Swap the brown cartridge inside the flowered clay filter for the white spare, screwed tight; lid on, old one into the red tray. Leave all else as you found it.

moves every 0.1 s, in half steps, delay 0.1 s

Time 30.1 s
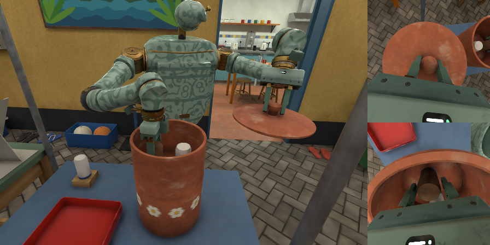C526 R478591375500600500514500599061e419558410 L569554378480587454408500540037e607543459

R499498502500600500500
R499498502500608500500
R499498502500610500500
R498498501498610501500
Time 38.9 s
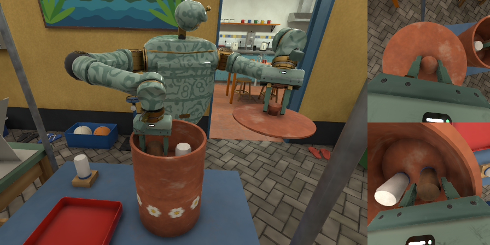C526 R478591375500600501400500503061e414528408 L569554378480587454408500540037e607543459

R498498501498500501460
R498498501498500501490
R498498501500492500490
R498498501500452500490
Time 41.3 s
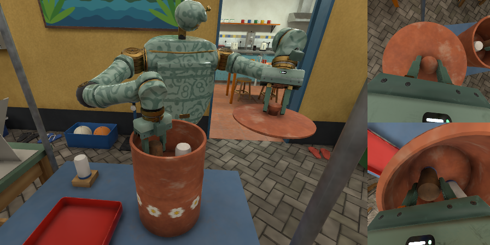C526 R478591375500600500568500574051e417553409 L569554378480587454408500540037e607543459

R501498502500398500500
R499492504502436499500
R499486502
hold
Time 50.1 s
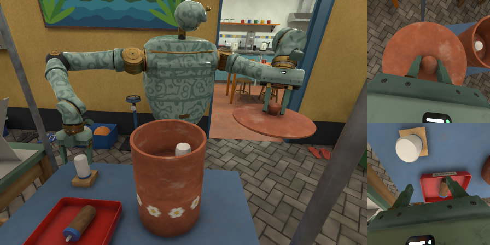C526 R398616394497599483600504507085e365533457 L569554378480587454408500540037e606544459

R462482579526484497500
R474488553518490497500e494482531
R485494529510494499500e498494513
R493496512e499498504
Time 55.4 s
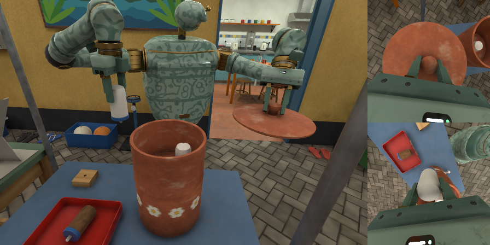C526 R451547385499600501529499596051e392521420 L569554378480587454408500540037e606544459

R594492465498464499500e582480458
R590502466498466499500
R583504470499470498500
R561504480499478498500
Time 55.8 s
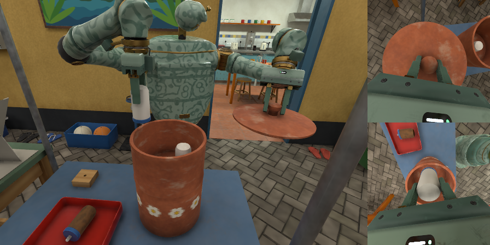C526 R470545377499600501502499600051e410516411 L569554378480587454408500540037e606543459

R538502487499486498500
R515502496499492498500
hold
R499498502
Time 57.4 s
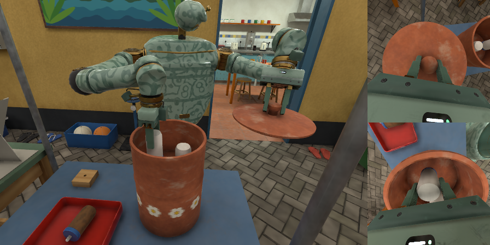C526 R477582375500600500514500599051e415541408 L569554378480587454408500540037e606543459

R499512504
hold
hold
hold
R500498500
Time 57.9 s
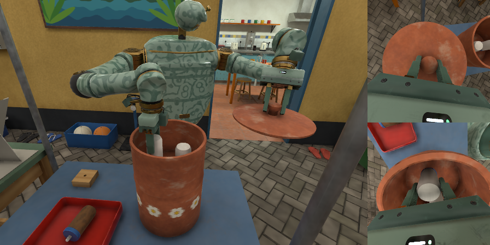C526 R477585375500600500514500599051e414544408 L569554378480587454408500540037e606543459

R501500502
R499504502
R499508502
R499512502
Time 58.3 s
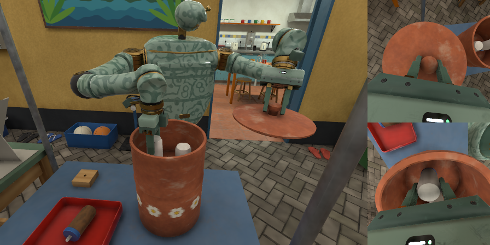C526 R477586375500600500514500599051e415544408 L569554378480587454408500540037e606543459

R501512502
R501514502
R499514502
R499510502
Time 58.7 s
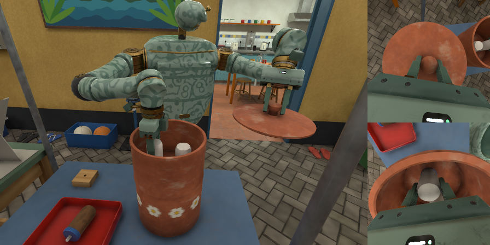C526 R477590375500600500514500599051e415546408 L569554378480587454408500540037e606543459

R499506502
hold
hold
hold
R499502502500546500500
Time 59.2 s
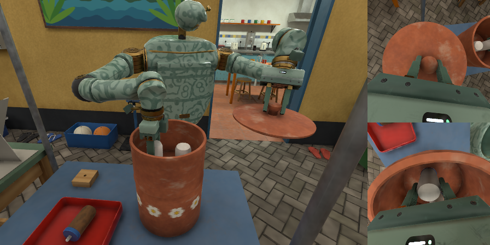C526 R477590375500600500514500599051e415547409 L569554378480587454408500540037e606543459

R499502504498592501500
R499502504498610501500
R501502502498612501500
R501502502498612501500
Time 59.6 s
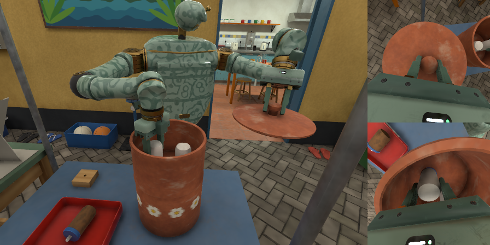C526 R477590375500600500563500577051e414544408 L569554378480587454408500540037e606544459

R499502502499610502500
R499502502499610502500
R499502502499610502500
R499502502499610502500
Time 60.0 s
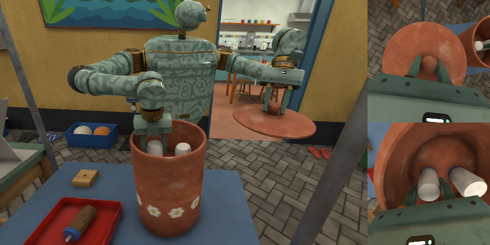C526 R478591375501600500600499505051e413539408 L569554378480587454408500540037e606544459

R499502502501610502500
R498502501501610504500
R498502501501610504500
R498502501501612502500
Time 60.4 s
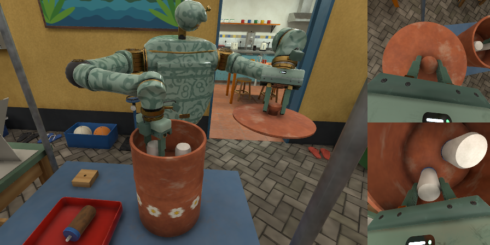C526 R478591375501600500571499429051e413534408 L569554378480587454408500540037e606544459

R498502501501610502500
R498502501502610501500
R498502501502610501500
R496502501502610501500
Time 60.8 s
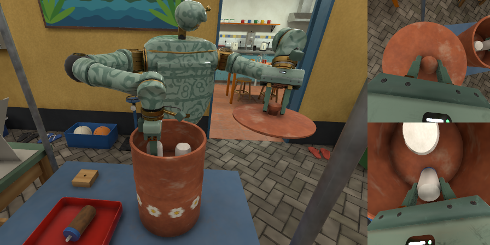C526 R478591375501600499495499400051e414529408 L569554378480587454408500540037e606544459

R496502501502610501500
R496502501502610501500e507468502
R496502501502610501500
R496500501502610501500
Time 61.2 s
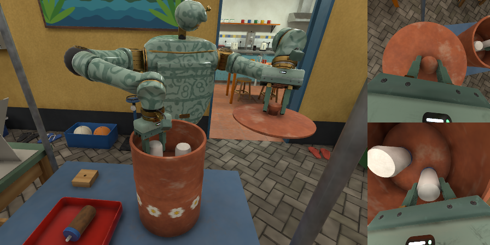C526 R478591375500600499423500437051e415523408 L569554378480587454408500540037e606543459

R496500501502610499500
R496500501500612500500
R496500501500612500500
R496500501500610500500
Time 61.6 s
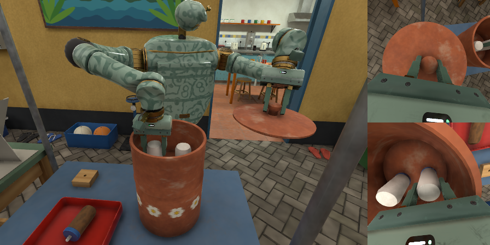C526 R478591375500600500401500515051e417517409 L569554378480587454408500540037e606543459

R496500501500602500500
R496500501500564500500
hold
hold
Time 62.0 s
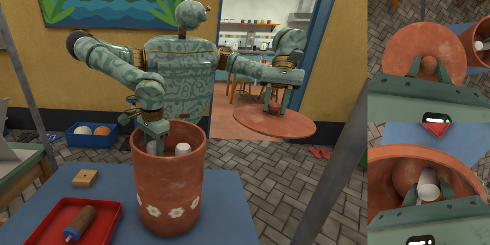C526 R478591375501600500434500575051e418512409 L569554378480587454408500540037e606543459

R496500501500500500500
hold
R496500501500500500514
R496500501500498500510
hold
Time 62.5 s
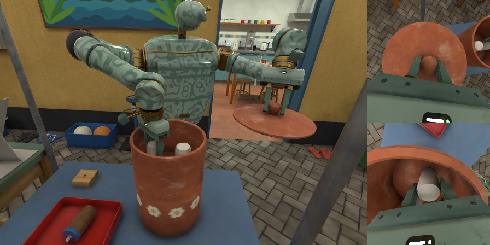C526 R477591375500600500435500576064e418512409 L569554378480587454408500540037e606543459

hold
R501498502500492500500
R501498504500454500500
R501500502500412500500
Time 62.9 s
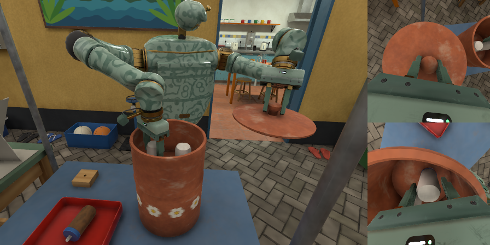C526 R477591375500600500430500571061e418513409 L569554378480587454408500540037e606543459

R499500502500394500500e493524496
R499498502500390500500
R501498502500390500500
R501498502500390500500
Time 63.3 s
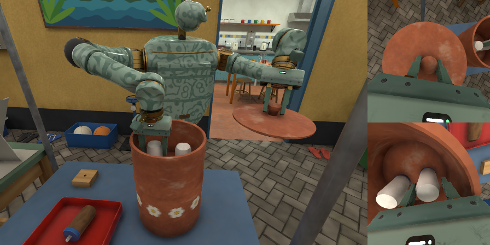C526 R477591375500600500400500500061e416518409 L569554378480587454408500540037e606544459

R499500502502390499500
R499500502502390499500
R501498502499390498500
R501498502499390498500e498520499
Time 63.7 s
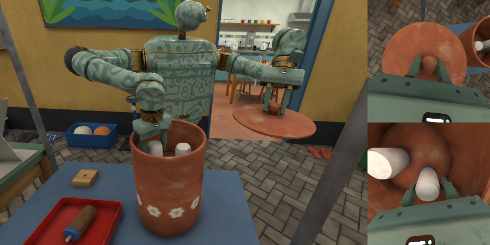C526 R477591375500600501433501426061e415524408 L569554378480587454408500540037e606544459

R499498502500390500500
R499498502500390500500
R499500502500390500500
R501500502500390500500
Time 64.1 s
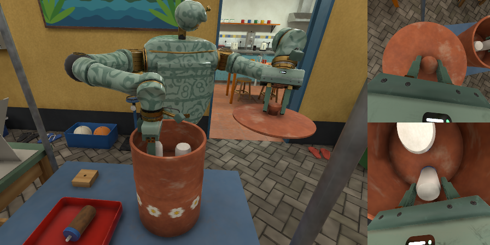C526 R477591375500600501510501401061e414529408 L569554378480587454408500540037e606544459

R501498502499390498500
R501498502499390498500
R499500502500390500500
R501500502500390500500
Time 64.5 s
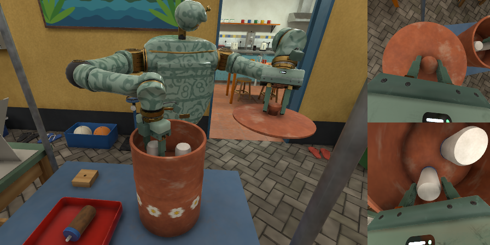C526 R477591375500600500581500441061e413535408 L569554378480587454408500540037e606544459

R501498502500390500500
R501498502500390500500
R499498502499390498500
R499500502499398498500
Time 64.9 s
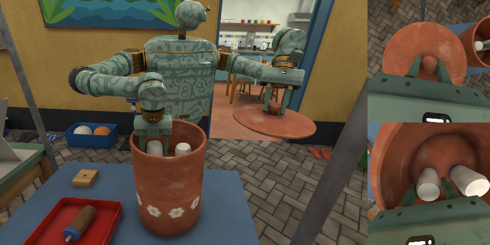C526 R478591375499600500598501520061e414540408 L569554378480587454408500540037e606544459

R499500502500436500500
hold
hold
R499498502500500500500
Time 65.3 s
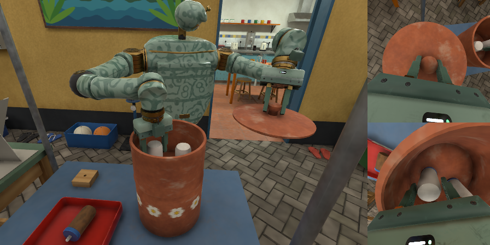C526 R478591375500600500583500556061e414543408 L569554378480587454408500540037e606544459

R499498502500500500460
R501498502500500500460
R501498502500500500460
R501498502500500500490
R501498502500526500490
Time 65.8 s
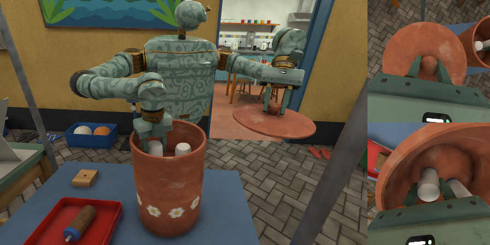C526 R478591375500600500583500556051e414543408 L569554378480587454408500540037e606544459

R499498502498570501490
R499498502498600501500
R499498502498608501500
R498498501498610501500e499468498
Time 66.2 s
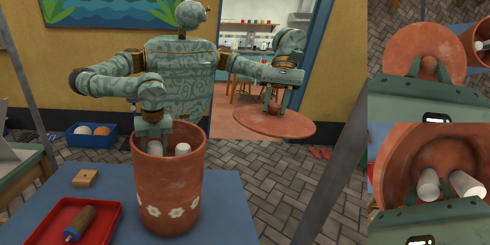C526 R478591375500600500599500515051e414540408 L569554378480587454408500540037e606544459

R498498501499610502500
R498498501499610502500
R498498501499610502500
R499498502501610502500
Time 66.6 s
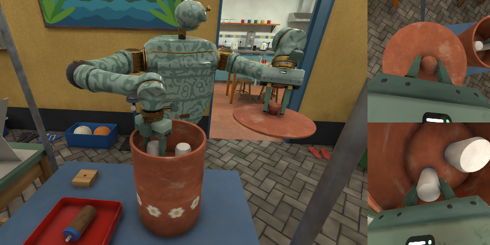C526 R478591375500600500578500437051e413535408 L569554378480587454408500540037e606543459

R499498502501610502500
R497498503501610502500
R497498503501610502500
R497498503501610502500
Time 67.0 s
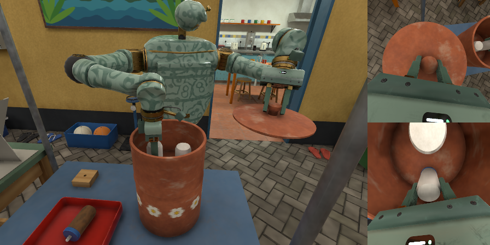C526 R478591375501600500505500400051e414530408 L569554378480587454408500540037e606544459

R497498503501610502500
R497498503501610502500
R497498503501610502500e509466502
R497498503501610502500
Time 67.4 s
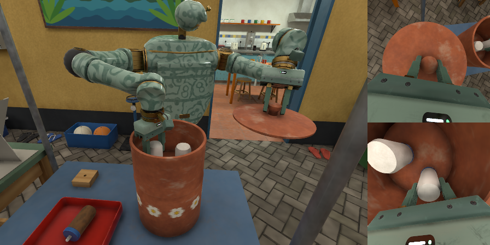C526 R478591375501600500429500429051e414525408 L569554378480587454408500540037e606543459

R497498503501610502500
R497498503501610502500
R497498503501610502500
R497498503501610502500
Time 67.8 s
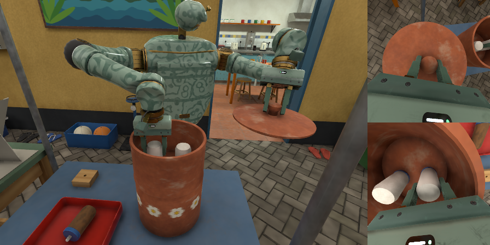C526 R478591375501600500400501505051e416518408 L569554378480587454408500540037e606543459

R497498503501610502500
R497498503501586502500
R497498503501542502500
hold
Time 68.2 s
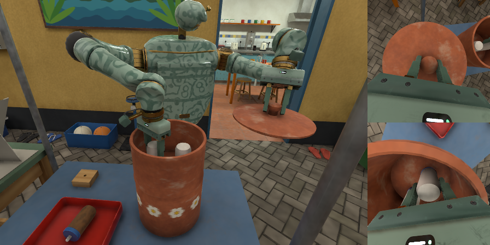C526 R478592375501600499431501573051e418513409 L569554378480587454408500540037e606543459

hold
R499498502501498502514
R499498502500498500510
R499498502
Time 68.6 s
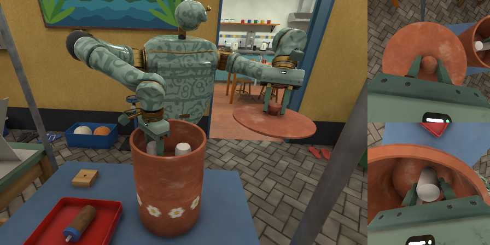C526 R478592375500600499435501576064e419512409 L569554378480587454408500540037e606543459

hold
R499498502501492502500
R501498502501454502500
R501498502502412499500
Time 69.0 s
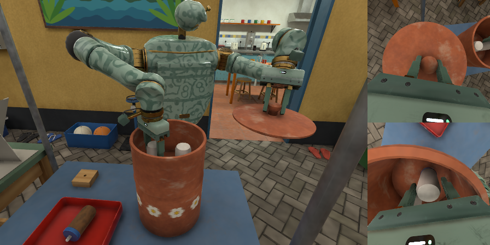C526 R478591375500600500433500574061e418513409 L569554378480587454408500540037e606543459

R499498502502394499500
R499500502500390500500e489520499
R499500502499390498500
R501498502500390500500
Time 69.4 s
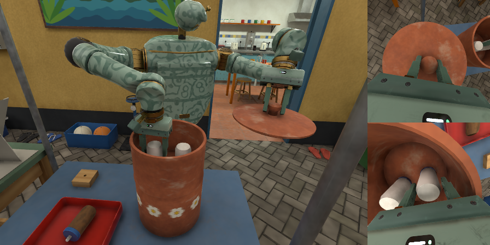C526 R478591375500600500400500510061e416518408 L569554378480587454408500540037e606544459

R501498502500390500500
R499498502502390499500
R499498502500390500500
R501500502500390500500
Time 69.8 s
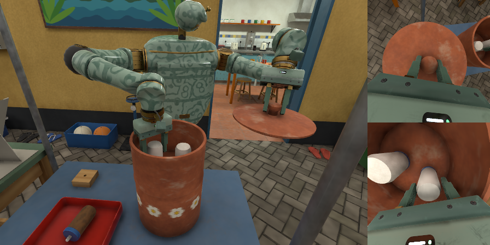C526 R478591375500600501426501433061e415524408 L569554378480587454408500540037e606544459

R501500502500390500500
R499498502500390500500
R499498502500390500500
R499500502500390500500
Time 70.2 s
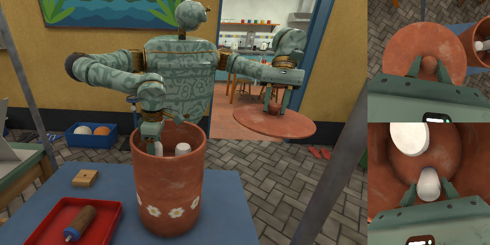C526 R478591375500600500500500400061e414529408 L569554378480587454408500540037e606544459

R501500502500390500500
R501498502501390498500
R501498502501390498500e500518500
R499498502500390500500
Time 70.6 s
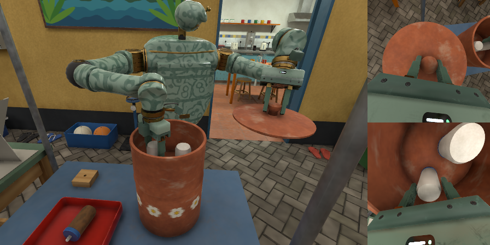C526 R478591375500600500574500433061e414535408 L569554378480587454408500540037e606544459

R499498502498390501500
R501500502499390498500
R501500502499390498500
R499498502500398500500
